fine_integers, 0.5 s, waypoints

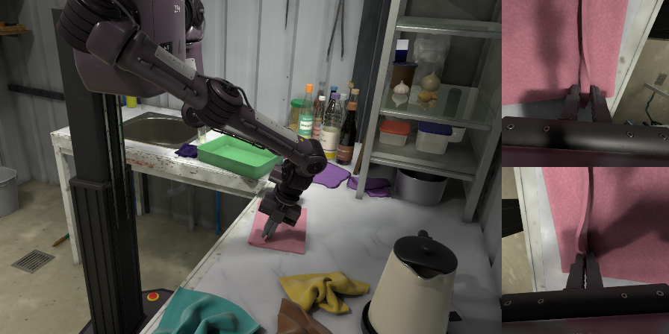R 418 6 27, -33 -3 -94, 94 8 -33, 3. L 402 203 26, -34 -3 -94, -94 -7 34, 16. Camera 589 -929 676, -22 88 -42, 96 26 5
41769,586,2694,-19593,-21232,3669,273,40157,20339,2571,21047,-19487,-3345,1582

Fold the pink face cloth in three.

41797,577,2718,-19568,-21205,3685,1973,40164,20279,2605,21036,-19479,-3359,2008
